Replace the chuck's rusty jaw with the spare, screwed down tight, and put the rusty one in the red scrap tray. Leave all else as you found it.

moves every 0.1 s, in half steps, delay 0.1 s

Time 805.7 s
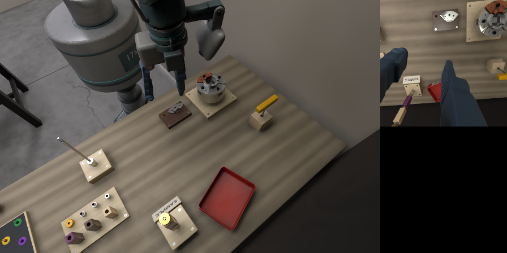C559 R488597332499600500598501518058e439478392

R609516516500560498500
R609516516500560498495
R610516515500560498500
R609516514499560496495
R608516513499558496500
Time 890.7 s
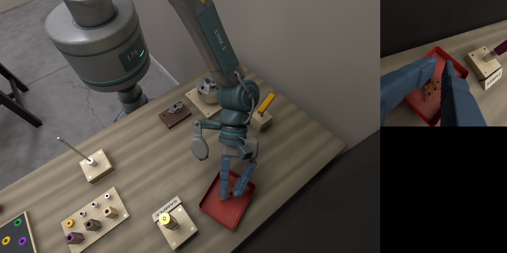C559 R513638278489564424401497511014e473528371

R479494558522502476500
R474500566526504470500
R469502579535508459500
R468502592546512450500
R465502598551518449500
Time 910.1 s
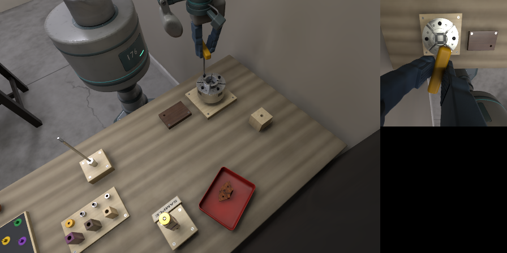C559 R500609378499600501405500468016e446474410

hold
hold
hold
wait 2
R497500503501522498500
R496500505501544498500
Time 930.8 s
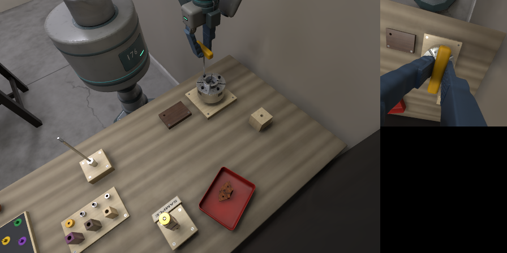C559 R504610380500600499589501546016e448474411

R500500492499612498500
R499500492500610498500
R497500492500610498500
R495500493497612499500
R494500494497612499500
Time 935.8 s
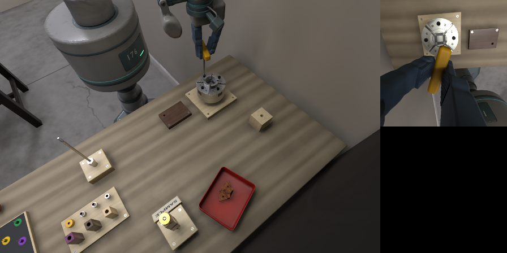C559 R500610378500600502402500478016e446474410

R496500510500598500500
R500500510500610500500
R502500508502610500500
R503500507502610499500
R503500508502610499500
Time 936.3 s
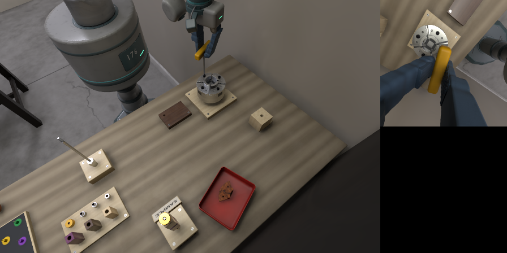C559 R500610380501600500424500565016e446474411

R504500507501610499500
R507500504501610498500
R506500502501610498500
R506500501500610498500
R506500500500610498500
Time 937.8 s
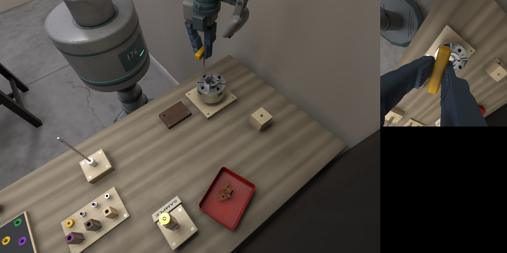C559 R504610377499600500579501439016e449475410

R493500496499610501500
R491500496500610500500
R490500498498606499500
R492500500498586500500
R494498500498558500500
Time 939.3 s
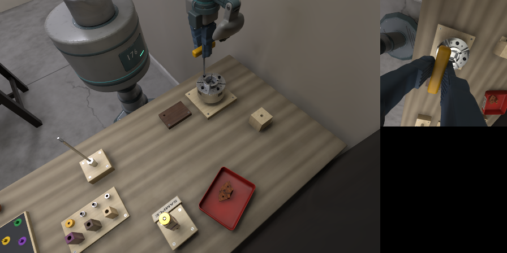C559 R504609377499600499568500427016e448475410

R501498507500390500500
R500498509500392500500
R499498509500392500500
R497496508500390500500
R493496507500390500500
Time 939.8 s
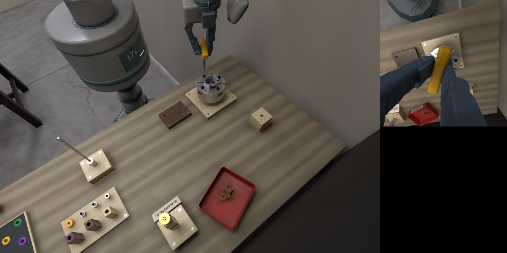C559 R504609379500600499598500521016e448474411

R493498508500390500500
R492498507500390500500
R490498505500390500500
R490498503500390500500
R492498502500392500500
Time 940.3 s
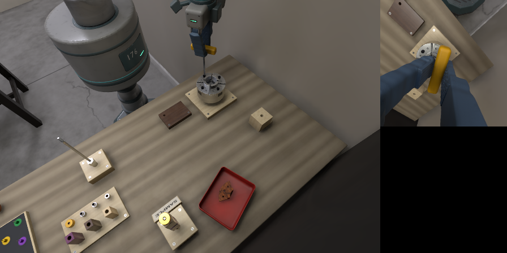C559 R502609381501600500532500595016e446473412

R492498500500392500500
R490498498498390500500
R491496496498390500500
R493496497499390502500
R493498496499390502500
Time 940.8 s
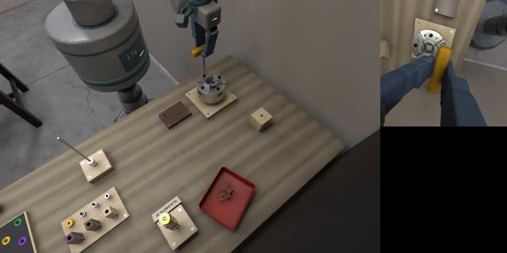C559 R500609380501600501436500577016e445473412

R496498493500390500500
R496498493500390500500
R498498494498394501500
R499498494498416500500
R500498496500442500500
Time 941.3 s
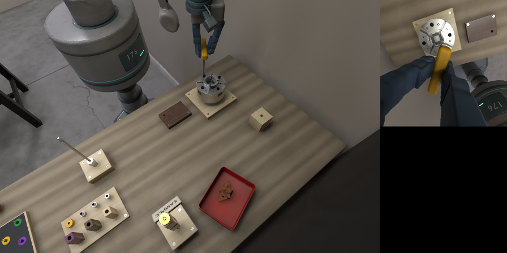C559 R500609378499600501401500488016e445473410

R498500498500468498500
R498502501
R497504501
R499506502
hold
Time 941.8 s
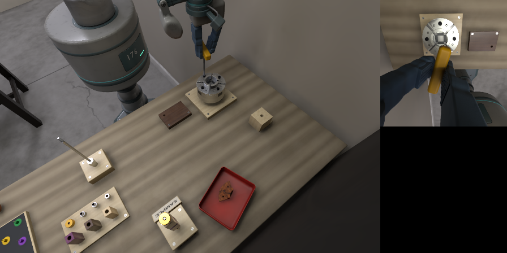C559 R500610378500600501405501468016e446474410

R497500501499500502500
R497500501
hold
R497500501500504500500
R497500503500520500500
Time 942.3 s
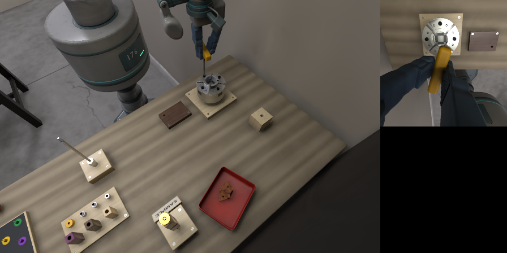C559 R500610378500600501405500468016e446474410

R496500505500542500500
R498500508500574500500
R499500508502598500500
R500500508502608500500
R500500508502610500500
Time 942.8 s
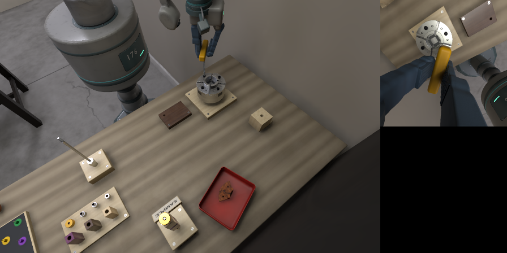C559 R500610379500600501404500528016e446474410

R501500508500612500500
R503500508502612499500
R506500506501610499500
R507500504501610498500
R508500503501610498500
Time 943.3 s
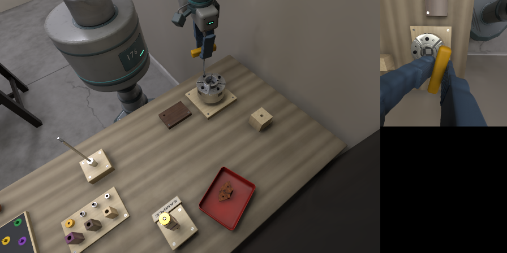C559 R501610380500600500475500597016e446474411

R506500501500610498500
R506500500500612498500
R506500498499612498500
R504500495501610497500
R503500495500610497500
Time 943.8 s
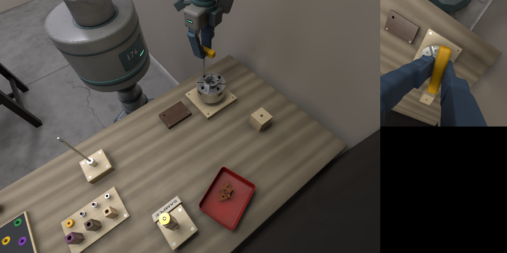C559 R503610380500600499571501571016e448474411

R504500493500610497500
R502500492498610499500
R500500492499612498500
R499500492498612498500
R497500492498610498500
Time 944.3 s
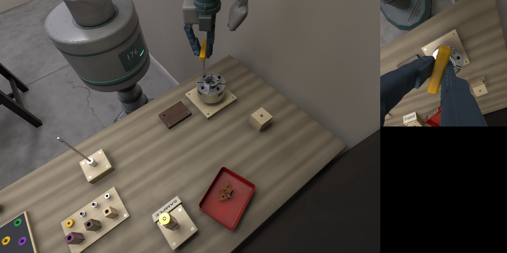C559 R504610378499600500597501476016e449475410

R495500493497610499500
R494500494497610499500
R492500494499610499500
R491500496498610499500
R490500498500608500500
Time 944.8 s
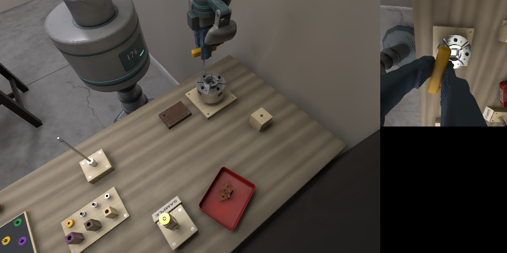C559 R503610377499600500530501404016e448475409

R492500498500586502500
R494498500498560502500
R496494501
R498490500498500500500
R498488499500478500500
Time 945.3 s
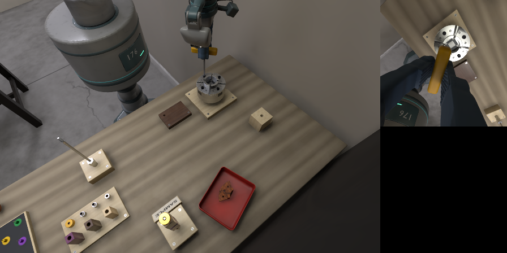C559 R502610377499600500474500403016e448475409

R500490500500462500500
R504494501500432500500
R506498503500406500500
R506498504500394500500
R505498505500392500500
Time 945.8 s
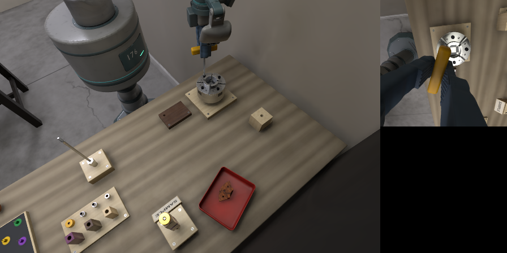C559 R503609377498600500533500406016e448475410

R503498508498390499500
R501498508498390499500
R499496508500390500500
R500496509502392499500
R499498509502392499500
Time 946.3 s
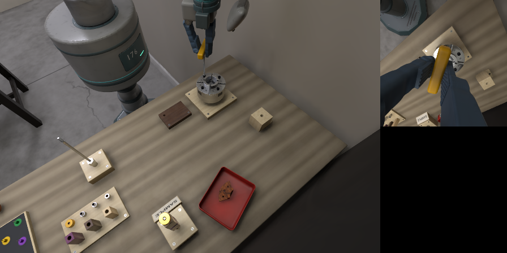C559 R504609378500600498598500480016e448474411

R497498508500390500500
R495498508500390500500
R494498506500390500500
R492498507499390502500
R490498505499390501500
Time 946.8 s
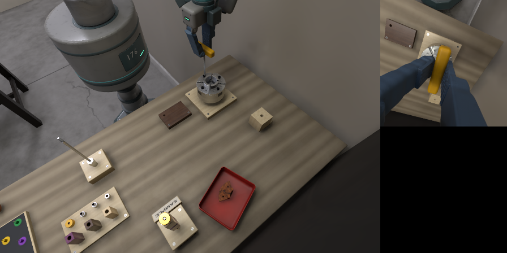C559 R503609380501600500568500574016e447474412

R490498503500390500500
R491496500500390500500
R492496500500390500500
R490498500500390500500
R490498498498392500500
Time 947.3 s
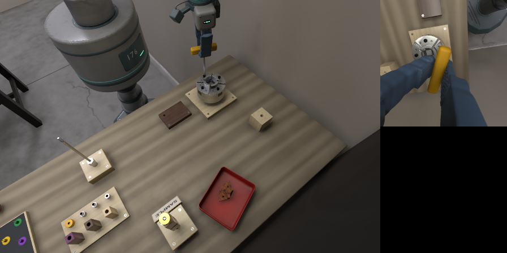C559 R501609380501600501471500596016e446473412

R493498495498392499500
R494498494499390502500
R496498493499390501500
R496496493500390500500
R496496495500394500500
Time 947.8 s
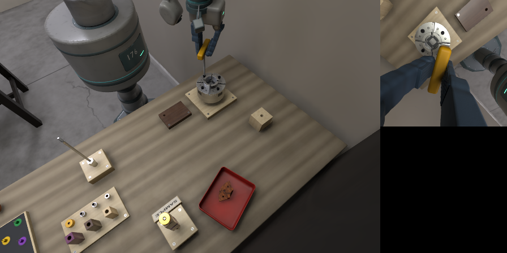C559 R500609379500600501403500525016e445473411

R499498494500416500500
R500500496498440500500
R500500500498468500500
R498502501
R497504501
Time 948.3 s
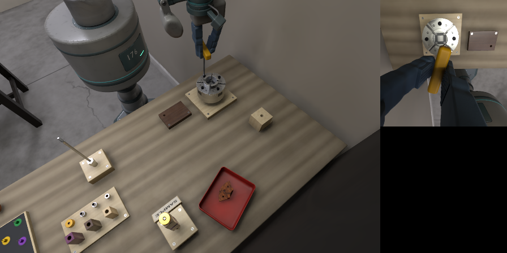C559 R500609378499600501405500468016e446474410

R497506501
R497504501500500500500
hold
R497500501
hold
R497500501500504500500
R497500501500520500500
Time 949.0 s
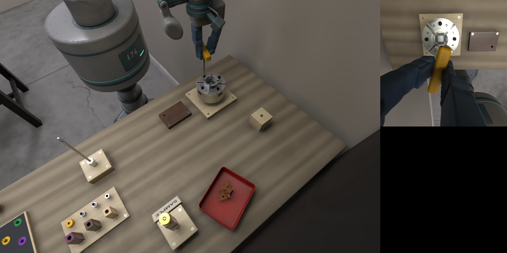C559 R500610378500600501405500468016e446474410

R497500503500544500500
R498500506500574500500
R499500508500598500500
R500500508502608500500
R502500508502610500500
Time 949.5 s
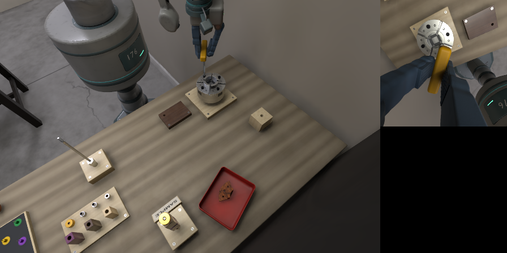C559 R500610379500600501402500519016e446474410

R503500507502612499500
R503500508502612499500
R504500507501610499500
R506500506501610498500
R508500503501610498500
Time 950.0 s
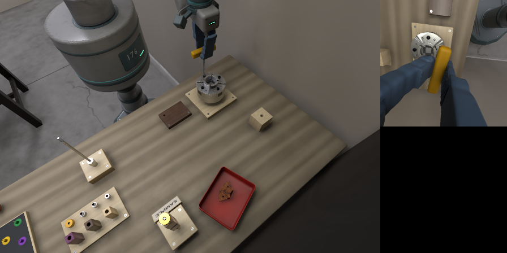C559 R501610380501600500466500594016e446474411

R508500501500610498500
R508500500500612498500
R506500498499612498500
R504500495501610497500
R505500493500610497500
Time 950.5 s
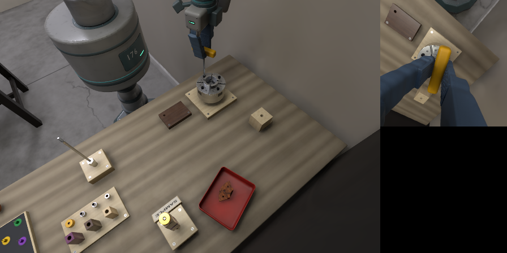C559 R503611380500600499563501578016e448474411

R504500493500612497500
R501500494498612499500
R500500492499612498500
R499500492498610498500
R497500492498610498500
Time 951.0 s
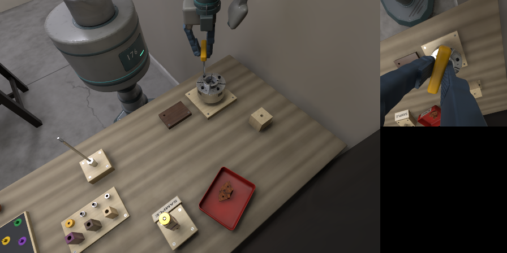C559 R504611379499600499599501486016e449475410

R495500493498610501500
R494500494498612501500
R492500494499612499500
R491500496498610499500
R490500498498606499500
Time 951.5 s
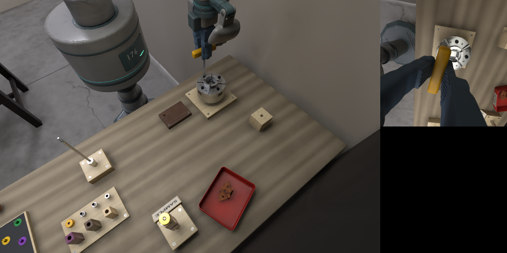C559 R503611377499600500539501408016e448475409

R492500498498586502500
R494498500498560502500
R496494501
R498488500498500500500
R498488501500480500500
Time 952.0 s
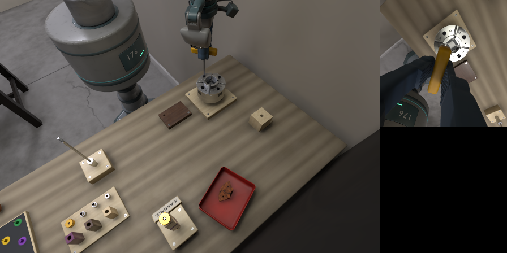C559 R502611377499600501474500403016e448475409

R500492500500462500500
R504496501500432500500
R506496501500404500500
R506498504500392500500
R505498505498392500500
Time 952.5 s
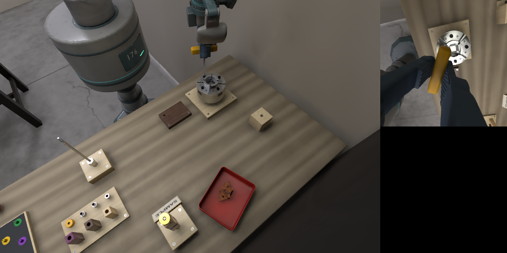C559 R503609376498600500524500403016e448475410

R503498508498392499500
R501496508500390500500
R502496509500390500500
R500498509500392500500
R499498509500392500500
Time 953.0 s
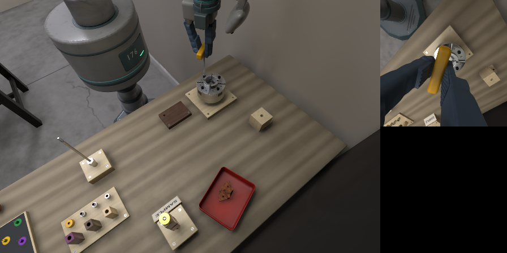C559 R504609378499600498595500470016e448474411

R497498508500390500500
R493498507500390500500
R491498508500390500500
R493498505500390500500
R492498503499390501500
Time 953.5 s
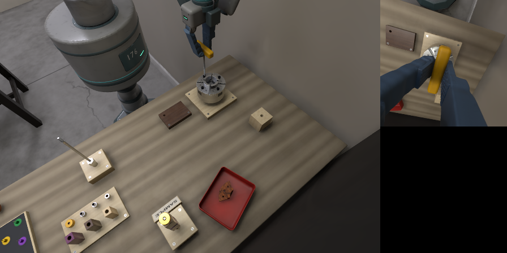C559 R503609380501600499575500566016e447474412

R492496503498390501500
R490496502500390500500
R490498500500392502500
R490498498500390502500
R492498497500390500500
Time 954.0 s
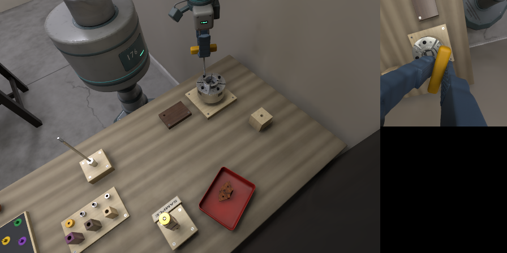C559 R501609380501600500482500598016e446473412

R493498497498390499500
R493498496498390499500
R494496494499390501500
R496496493498390501500
R497498493500394500500
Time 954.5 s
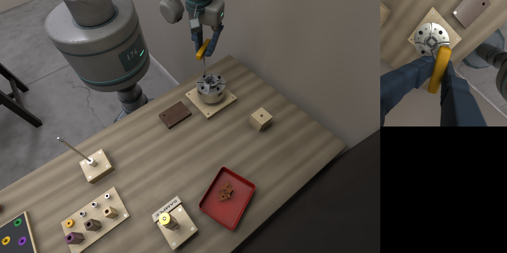C559 R500609379500600501406500535016e445473411

R499498494500416500500
R500500496500442500500
R500500500498468500500
R498502501
R497504501
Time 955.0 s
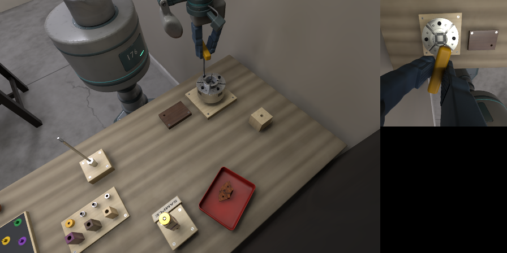C559 R500610377499600501405500468016e446474410

R497506501
R497504501
hold
hold
R497500501500522500500
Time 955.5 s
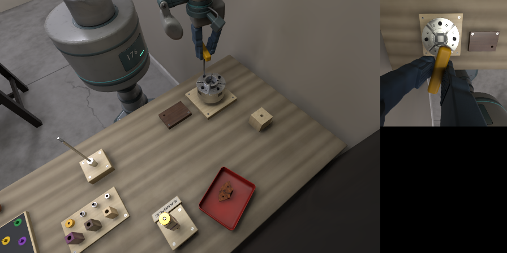C559 R500611378500600501405500468016e446474410

R497500503502550501500
R498500506502580501500
R498500510500606500500
R500500510500618500500
R502500510502618500500
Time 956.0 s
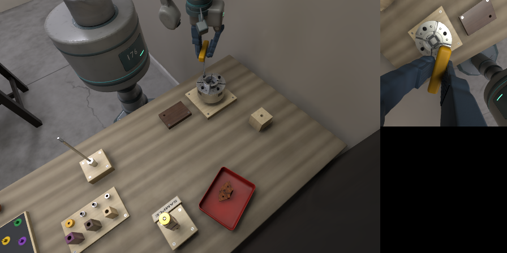C559 R500611379500600500406500534016e446474410

R504500507502618499500
R505500506502620499500
R506500505501620498500
R507500503501614498500
R505500503500594498500
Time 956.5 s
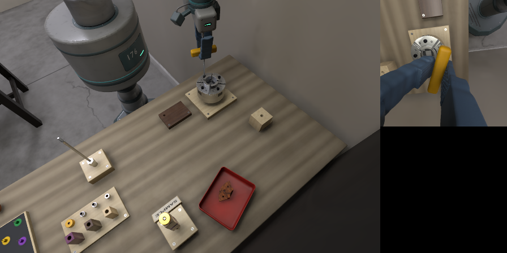C559 R501611380500600500489500599016e447474411

R504500502500572498500
R504500499500562498500
R504500499499560498500
R504500499499560498500
R504500498499560498500
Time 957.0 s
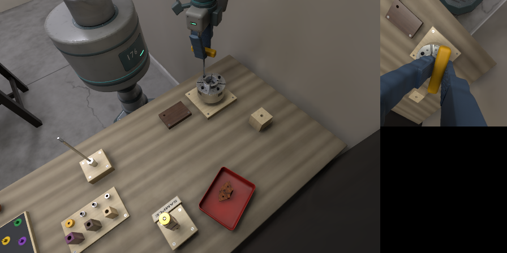C559 R503611380500600499552501586016e448474411

R503500498501560497500
R503500497499560496500
R503500497498562496500
R502500497500560497500
R501500498499546497500
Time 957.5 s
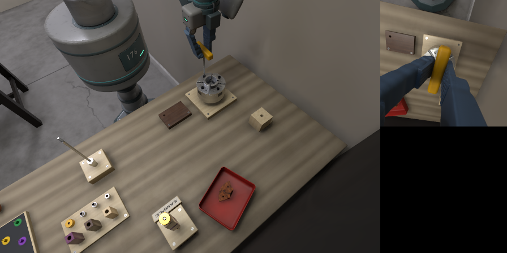C559 R504611380500600499588501547016e448475411

R501500498499532497500
R500500500497526497500
R500500500499524497500
R500500500499524498500
R499500498499524498500
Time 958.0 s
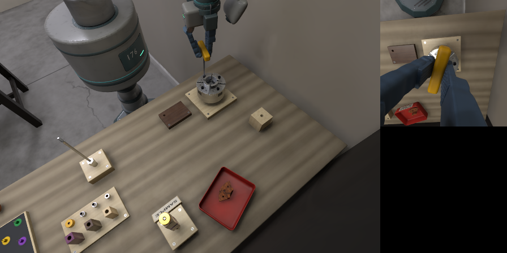C559 R504611379499600499597501524016e449475411

R498498502500494500500
hold
hold
hold
hold
R500486502
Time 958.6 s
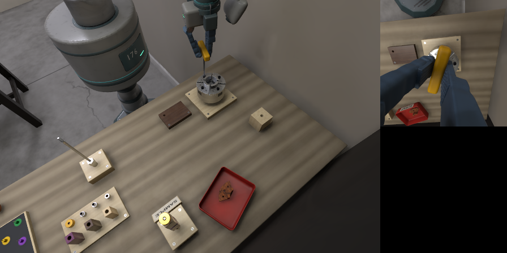C559 R504611379499600499597501524016e449475411

R500474500
R508464494500502500500
R518462484500508500500
R540476464500524500500
R559490446500538500500
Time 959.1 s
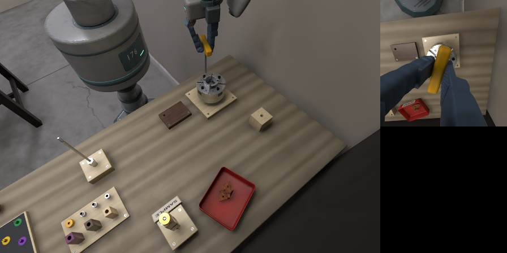C559 R506604378499600499598501522016e447474412

R573498435500550498500
R582498430498560498500
R582498428498566498500
R583498428498566498500
R582498430497564497500
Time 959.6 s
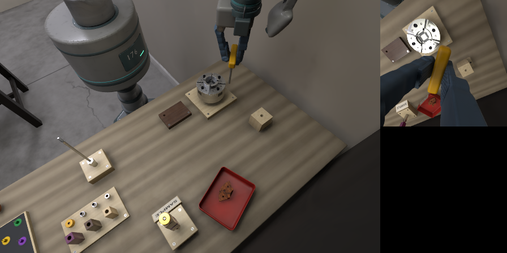C559 R526603360498600500596502473016e459485401

R582498431497564497500
R572500437498558497500
R560508446499550498500
R538530465499536499500
R519552485497522497500
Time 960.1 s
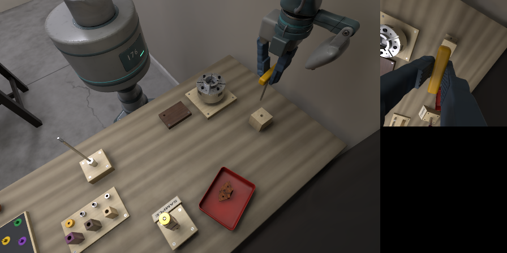C559 R546605342499600500568501426016e473504391

R505552497497512497500
R500540503
R498524503
R499512502
hold
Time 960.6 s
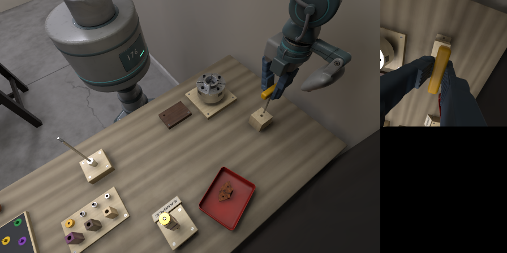C559 R549616340499600499559500419016e477512388

R497500500
hold
hold
hold
R498508503
R496518505
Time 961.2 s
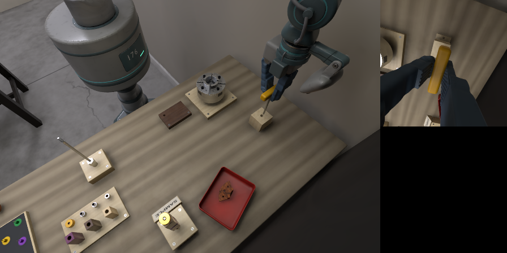C559 R549617340499600499559500419016e477512388

R496526505
R499528502
R499540502
R499548502
R499540502
